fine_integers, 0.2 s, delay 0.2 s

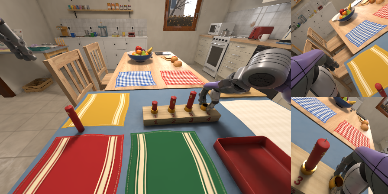R 557 -279 58, 1 0 -100, 100 1 1, 22, tips 15 28 124, 24 64 125, 6 66 125, -10 43 56. L 486 302 267, 0 0 -100, -100 0 0, 96, tips 15 12 123, 21 -106 124, 4 -106 125, -13 -107 122. Base. Camera 236 -4 332, 82 -4 -57, -5 -100 0
55664,-27891,5765,22016,22251,112,2230,1505,2763,12436,2442,6427,12532,560,6560,12530,-1009,4289,5582,48567,30188,26677,22216,-22208,0,9600,1506,1203,12307,2109,-10567,12423,398,-10621,12530,-1253,-10690,12154,0,0,0

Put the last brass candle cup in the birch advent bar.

55657,-27899,5413,22009,22248,116,2108,1455,2703,12436,2441,6432,12534,560,6567,12533,-1007,4293,5575,48565,30197,26676,22217,-22207,0,9600,1506,1203,12307,2109,-10567,12423,398,-10621,12530,-1253,-10690,12154,9,2,0
